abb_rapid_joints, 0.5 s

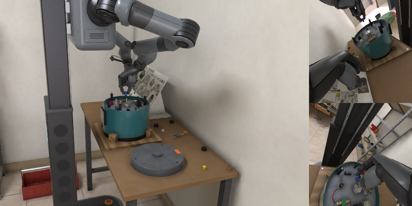R joints 66 40 -97 129 89 -50 -56, 220 29 259, 0 0 -100, -86 51 0, 0, tips 17 35 124, 24 57 125, 6 45 64, -14 43 56. L joints -1 91 -40 117 116 -36 -81, 331 330 203, 0 0 -100, -17 99 0, 22, tips 17 -28 123, 25 -66 124, 6 -66 124, -13 -41 67. Torso joints 837. Base. Camera -178 -1300 682, 37 87 -33, 93 -37 5
T_ROB_R: MoveAbsJ [66.0,40.3,-96.9,129.2,88.7,-50.2,-56.3], vmax, fine, tool0;
T_ROB_R: g_MoveTo 0.0;
T_ROB_R: Set_thumb [17.1,35.1,123.5];
T_ROB_R: Set_index [24.4,56.8,125.1];
T_ROB_R: Set_middle [5.6,45.0,63.5];
T_ROB_R: Set_ring [-13.6,43.0,56.3];
T_ROB_L: MoveAbsJ [-1.3,90.6,-39.9,117.4,115.8,-36.4,-81.2], vmax, fine, tool0;
T_ROB_L: g_MoveTo 22.1;
T_ROB_L: Set_thumb [16.8,-27.5,123.0];
T_ROB_L: Set_index [25.3,-66.2,124.4];
T_ROB_L: Set_middle [5.6,-66.1,124.1];
T_ROB_L: Set_ring [-13.1,-40.5,66.6];
Set_torso [837.0];
Set_base [0.0,0.0,0.0];

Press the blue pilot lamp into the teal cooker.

T_ROB_R: MoveAbsJ [69.9,25.7,-96.3,122.8,96.2,-59.5,-68.3], vmax, fine, tool0;
T_ROB_R: Set_thumb [19.6,43.1,121.8];
T_ROB_R: Set_index [23.4,48.0,122.1];
T_ROB_R: Set_middle [5.6,45.0,63.4];
T_ROB_R: Set_ring [-13.5,43.1,56.3];
T_ROB_L: MoveAbsJ [-1.4,90.7,-39.8,117.5,116.0,-36.4,-81.3], vmax, fine, tool0;
T_ROB_L: g_MoveTo 22.4;
T_ROB_L: Set_thumb [16.9,-27.9,123.1];
T_ROB_L: Set_index [25.2,-66.4,124.0];
T_ROB_L: Set_middle [5.6,-66.2,124.1];
T_ROB_L: Set_ring [-13.2,-40.5,66.7];
Set_torso [836.2];
Set_base [-0.1,0.0,0.0];
